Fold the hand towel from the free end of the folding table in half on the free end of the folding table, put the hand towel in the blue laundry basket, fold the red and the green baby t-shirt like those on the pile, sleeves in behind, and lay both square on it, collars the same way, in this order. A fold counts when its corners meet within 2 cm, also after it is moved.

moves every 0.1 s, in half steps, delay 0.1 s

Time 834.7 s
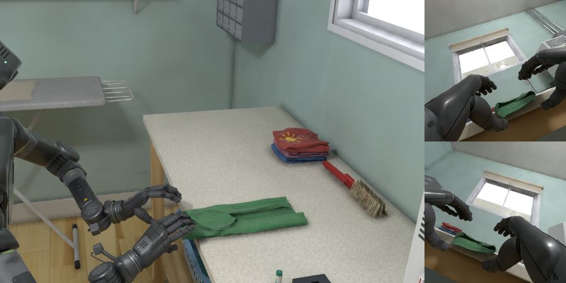C523 R483689533571528565530405509074t515502625i521591625m504591625r487592622l472593608e437690422 L476689558595528484470595491075t515498624i521409625m504409625r487408621l473410609e381685628

hold
hold
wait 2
R500496497
hold
hold
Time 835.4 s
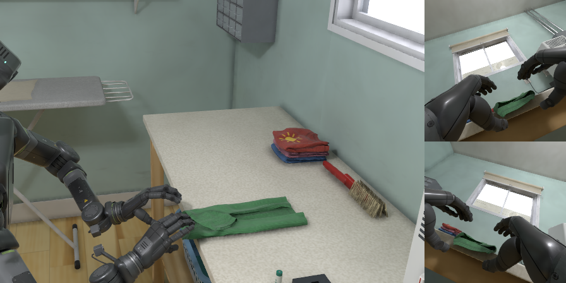C523 R483689533570528565530405509074t515502625i521591625m504591625r487592622l472593608e438689422 L476689558595529484470595491075t515498624i521409625m504409625r487408621l473410609e381685628

hold
R507502501 L507502501
R516508504 L517506505
R521510507 L521510507
R521510507 L521510507
R523504505 L520504505
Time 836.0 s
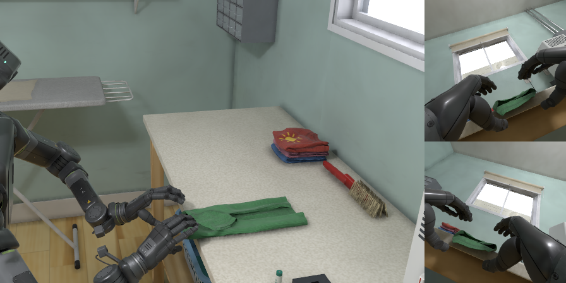C523 R487691534570528565530405509074t515502625i521591625m504591625r487592622l472593608e438690424 L479691559595529484470595491075t515498624i521409625m504409625r487408621l473410609e382686627

R520498505 L521498504
R520496505 L523496505
R521496507 L521496507
R523496505 L521496507
R520496505 L520496505
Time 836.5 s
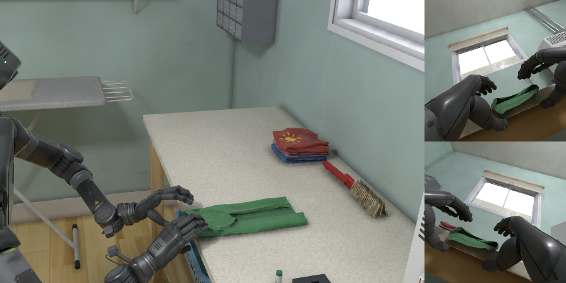C523 R493691536570528565530405509074t515502625i521591625m504591625r487592622l472593608e440689426 L485691560595529484470595491075t515498624i521409625m504409625r487408621l473410609e385685626

R511496503 L511496503
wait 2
Rt499501500
hold
R499496499t499500500i500495500m500494500r500495500l500495502 L497496500t500494500i500506500m500506500r500506500l500505500
R499492499i500489500m500489500r500490500l500489502 L497492500t500488500i500512500m500511500r500512500l500511500e504494504
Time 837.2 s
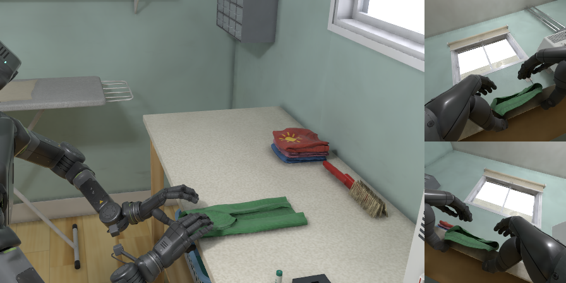C523 R495691537570528565530405509076t516501624i521591625m504591625r487592622l472593608e441689427 L488691561595529484470595491075t515499624i521409625m504409625r487408621l473410609e386685626

R497488497i500488500m500488500r500489500l500488501 L496488499t500499500i500512500m500512500r500513500l500512500e504492504
R496488499i500489500m500489500r500488500l500490500 L496486499t500499500r500507500l500502500
R496488499t500507501i499500500m500501500r500495500l500498499 L494486500t500494500i499500500m500499500r500503500l499500500
R494488497t500515500i500498499m500500499r500496500l500498500 L494488500t500485500i500503500m500499500r500502500l500501500
R496486499t501521499i500495499m500498499 L497488500t501479498i500507499m501502499r500503500l500503500
